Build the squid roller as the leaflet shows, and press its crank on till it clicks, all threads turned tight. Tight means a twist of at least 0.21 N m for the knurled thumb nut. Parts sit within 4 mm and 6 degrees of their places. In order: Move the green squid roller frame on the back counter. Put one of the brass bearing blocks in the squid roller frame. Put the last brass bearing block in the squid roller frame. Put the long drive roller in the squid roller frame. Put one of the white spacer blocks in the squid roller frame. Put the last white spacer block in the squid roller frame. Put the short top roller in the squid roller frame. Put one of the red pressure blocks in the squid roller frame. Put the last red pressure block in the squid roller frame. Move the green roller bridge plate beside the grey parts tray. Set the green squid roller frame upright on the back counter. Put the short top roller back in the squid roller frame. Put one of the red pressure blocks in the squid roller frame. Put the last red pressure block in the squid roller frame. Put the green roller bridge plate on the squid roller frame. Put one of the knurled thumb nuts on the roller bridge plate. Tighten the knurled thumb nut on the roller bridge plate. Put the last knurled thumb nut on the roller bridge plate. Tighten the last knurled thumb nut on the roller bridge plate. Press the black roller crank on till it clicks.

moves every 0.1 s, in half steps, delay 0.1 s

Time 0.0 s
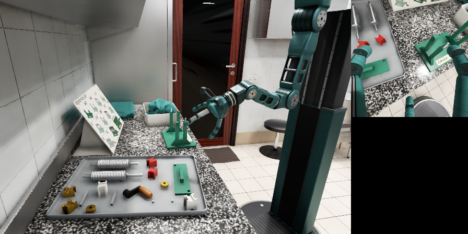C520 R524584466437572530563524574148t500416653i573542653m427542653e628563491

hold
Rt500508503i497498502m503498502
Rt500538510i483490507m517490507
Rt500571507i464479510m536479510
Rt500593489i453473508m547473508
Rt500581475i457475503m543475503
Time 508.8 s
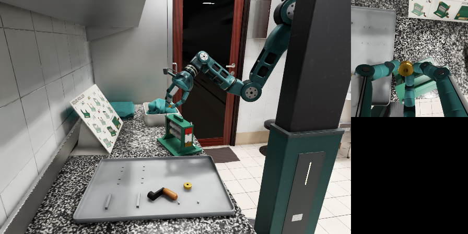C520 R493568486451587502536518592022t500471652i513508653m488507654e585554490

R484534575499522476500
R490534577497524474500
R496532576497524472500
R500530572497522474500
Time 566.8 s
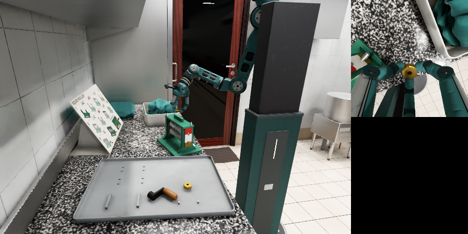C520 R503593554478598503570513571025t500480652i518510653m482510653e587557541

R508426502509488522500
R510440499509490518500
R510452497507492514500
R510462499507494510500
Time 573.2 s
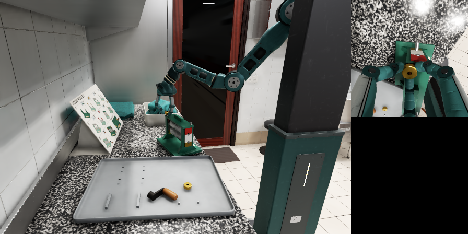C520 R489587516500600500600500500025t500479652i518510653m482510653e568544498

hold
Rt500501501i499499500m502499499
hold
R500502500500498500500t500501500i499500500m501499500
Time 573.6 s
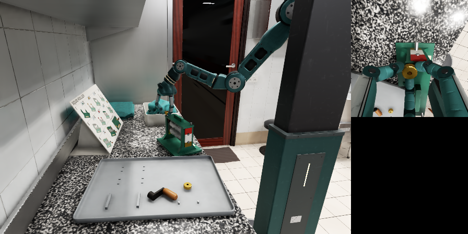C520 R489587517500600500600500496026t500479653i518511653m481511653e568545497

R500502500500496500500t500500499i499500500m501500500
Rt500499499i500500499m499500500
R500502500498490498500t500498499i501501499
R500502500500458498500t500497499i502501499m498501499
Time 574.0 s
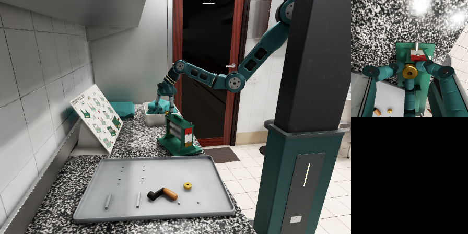C520 R489588516500600500600500498028t500478652i519511653m480511653e568545497

R500500500500424500500t500495500i505503500m495503500
R500498500500408500500m496502500
R500498502498406500500i503502500
R500500502498406500500
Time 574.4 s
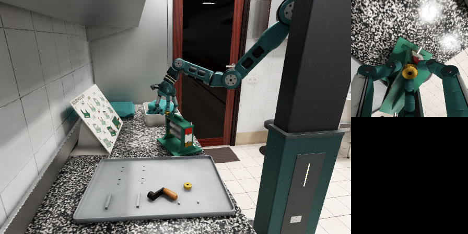C520 R489588516500600501586499551037t500473652i524514653m477514653e566542501

R498500502500406500500
R498500500500406500500
R500500500500404500500
R500498500498404500500
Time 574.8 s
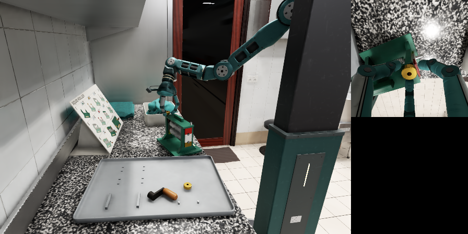C520 R489588517500600501532499595038t500473652i524514653m476514653e557533507

R498498500498412500500
R500498500500446500500
R502500500500480500500
hold
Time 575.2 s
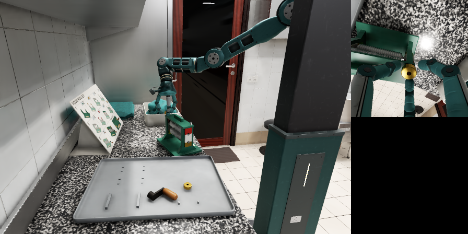C520 R489588517500600500481500598038t500473652i524514653m476514653e546519510

hold
R502500500500502500500t500502500i497499500m504498499
R502500500500504500500t500504500i496497500m505497499
hold
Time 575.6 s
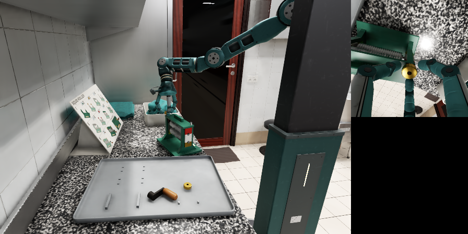C520 R489588517500600500481500598036t500474652i523513653m478513653e546519510

R500500500500510500500t500504500i496497500m504498500
R500500502500542500500t500503499i495497498m504498498
R500500502502576500500t500512495i485491492m515491492
R502500500500592500500t500519491i477487486m524486486
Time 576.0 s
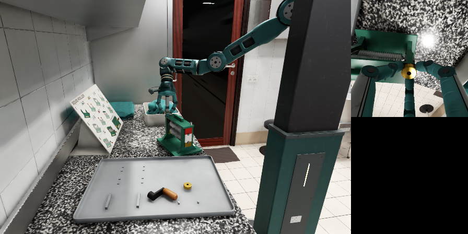C520 R489588517500600500496500600027t500478652i519511652m481511652e549523509

R502500500500594500500t500517492i480488488m520488488
R500498500500594500500
R500498500500594500500t500518491i479488487m521488487
R500498500500594502500i478487487m522487487
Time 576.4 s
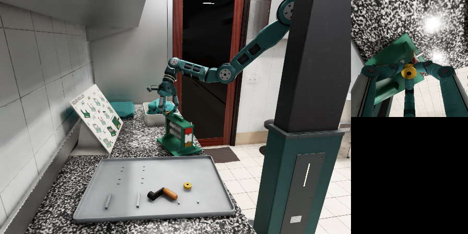C520 R489588517501600500567499574023t500479651i517510651m483510651e560536505

R500498500502596502500t500516492i481489489m519489489
R500498500502596500500t500517492i480488488m520488488
R500498500500588500500t500518491i479487487m522487487
R500498500500554502500m521487487
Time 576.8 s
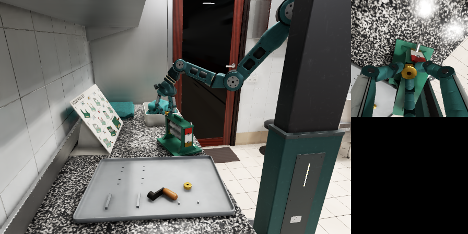C520 R489588517501600500598499521023t500479651i517510651m483510651e567544499

R500498500500520502500i479488487
hold
hold
Rt500513494i484490491m516490491
R500498502500496498500t500505498i494497497m506497497
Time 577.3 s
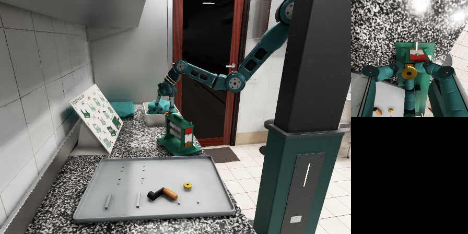C520 R489588516500600500600500496023t500479651i517510651m483510651e569545497

Rt500499500i501500500m499500500
R500498502500490500500t500499500
R500500500500458500500t500498500i501501500m499501500
R502500500500424500500t500498500i502501500m499501500
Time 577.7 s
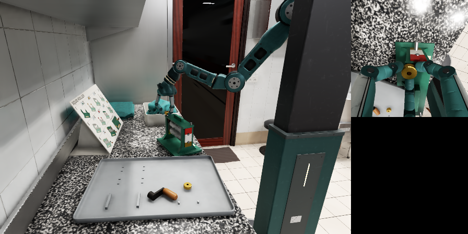C520 R489588517500600500600500499026t500478652i518511652m482511652e568545497

R502500500500408500500t500497500i502501500m498501500
R500502502500406500500
R498500502500406500500i502501500m498501500
R498500500500406500500i502501500m498501500
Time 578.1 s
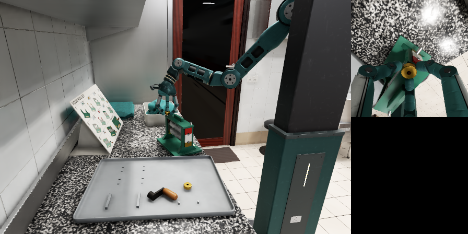C520 R489588517500600501581499559032t500475652i520512652m480512652e564540503

R500500500498406500500t500499500i502501500m498501500
R500500500498404500500t500499501i502501501
R500498500500406500500m498501501
R500498500500412500500
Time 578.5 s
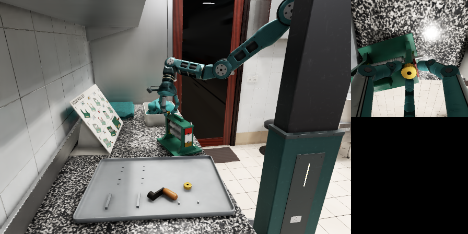C520 R489588517500600500523500597035t500474652i522513652m478513652e554530508

R500498500500446500500
R500498498500480500500t500499500
hold
hold
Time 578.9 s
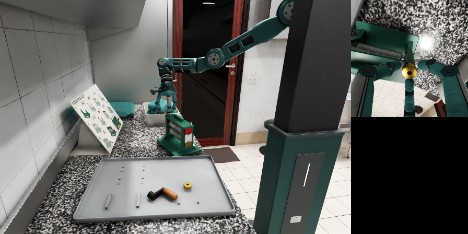C520 R489588517500600500481500598037t500473653i523513653m476514653e547520510

R500502500500502498500t500504500i497498500m503498500
R500502500500504498500t500506500i495497500m505497500
R498500500500504500500
R500500500500510502500t500504499i495497498m505497498
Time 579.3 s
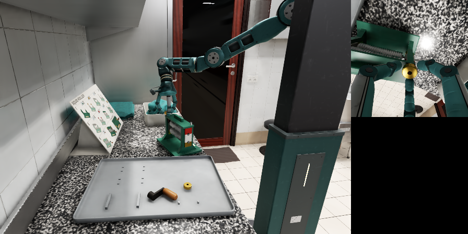C520 R489588517500600500481500598035t500474653i522513653m477513653e546519510

R500500500500542500500t500511495i487492493m514492493
R502500502500576500500t500512495i486492493m514492493
R502500500500590500500t500510496i488493495
R502498500500594502500t500510496i488493495
